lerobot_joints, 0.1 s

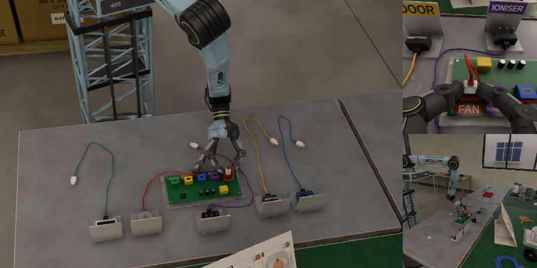R joints -8 86 20 111 34 -79 80, 662 149 51, 79 -25 -56, -30 -95 0, 17, tips 0 -21 175, 30 115 165, 0 19 177, -30 115 165. Torso joints 779. Camera 1680 -547 1569, -59 33 -74, 45 89 4
{"j1.pos": -7.8, "j2.pos": 85.7, "j3.pos": 19.6, "j4.pos": 110.6, "j5.pos": 33.6, "j6.pos": -79.2, "j7.pos": 80.4, "grip.pos": 11, "thumb_x.pos": 0.0, "thumb_y.pos": -21.0, "thumb_z.pos": 175.2, "index_x.pos": 30.3, "index_y.pos": 115.2, "index_z.pos": 164.8, "middle_x.pos": 0.0, "middle_y.pos": 19.1, "middle_z.pos": 177.1, "ring_x.pos": -30.3, "ring_y.pos": 115.2, "ring_z.pos": 165.1, "t1.pos": 779.4}

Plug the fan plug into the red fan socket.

{"j1.pos": -7.8, "j2.pos": 85.8, "j3.pos": 19.6, "j4.pos": 110.5, "j5.pos": 33.5, "j6.pos": -79.1, "j7.pos": 80.4, "grip.pos": 17, "thumb_x.pos": 0.0, "thumb_y.pos": -25.6, "thumb_z.pos": 176.0, "index_x.pos": 30.3, "index_y.pos": 124.7, "index_z.pos": 156.5, "middle_x.pos": 0.0, "middle_y.pos": 23.4, "middle_z.pos": 177.8, "ring_x.pos": -30.3, "ring_y.pos": 123.4, "ring_z.pos": 158.2, "t1.pos": 779.3}
